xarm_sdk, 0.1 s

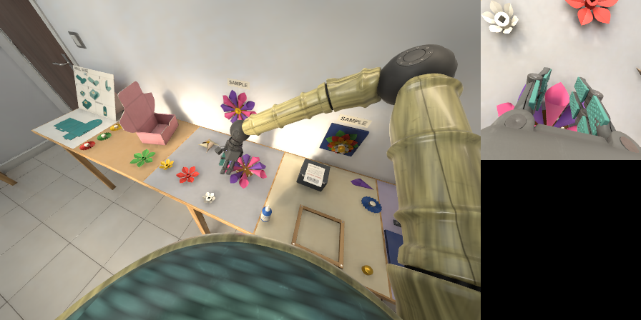R 600 218 827, -14 31 -94, 90 43 0, 45. Base. Camera 126 19 1450, 65 16 -75, 25 -97 0
arm.set_servo_cartesian([599.8, 218.3, 826.9, 179.7, -19.9, 115.3])
arm.set_gripper_position(345)
base.move(0.0, 0.0, 0.0)

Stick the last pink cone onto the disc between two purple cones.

arm.set_servo_cartesian([600.1, 218.7, 815.2, 179.6, -19.9, 115.3])
arm.set_gripper_position(329)
